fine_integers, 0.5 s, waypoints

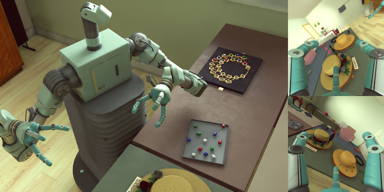R 314 -385 293, 90 43 -7, 43 -90 5, 142, tips 0 -82 147, 71 41 147, -71 41 147. L 434 -25 290, 44 -89 -7, -90 -44 -5, 105, tips 0 64 147, 51 -29 147, -51 -29 147. Base. Camera 1154 -557 1222, -60 43 -68, 62 78 -6
31427,-38474,29279,-20586,-5212,-19409,14210,0,-8182,14668,7070,4080,14674,-7069,4080,14674,43434,-2461,29026,15885,-10430,15228,10472,0,6412,14697,5063,-2922,14688,-5072,-2916,14688,0,0,0

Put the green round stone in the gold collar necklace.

31422,-38478,29279,-20583,-5223,-19422,14210,0,-8180,14669,7068,4079,14675,-7068,4079,14675,43329,-2352,29199,15873,-10428,15240,6799,0,4873,14698,3188,-1809,14690,-3196,-1828,14690,-16,3,-1
